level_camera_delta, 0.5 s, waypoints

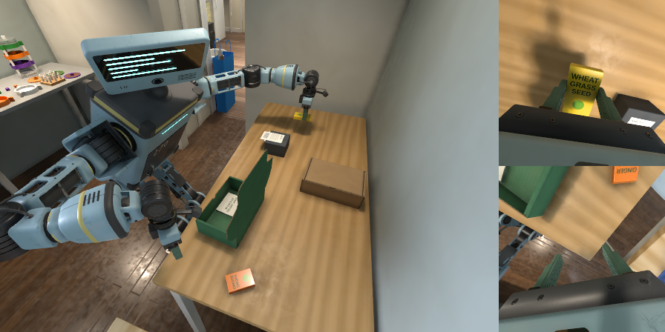R -220 637 358, 0 100 1, 44 1 -90, 74. L 319 657 1157, 1 100 0, -32 0 -95, 54. Base. Camera 780, 0 67 74, 100 -1 0

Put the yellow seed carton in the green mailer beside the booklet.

R500501499500500500500 L500499499500500500499 B498429482
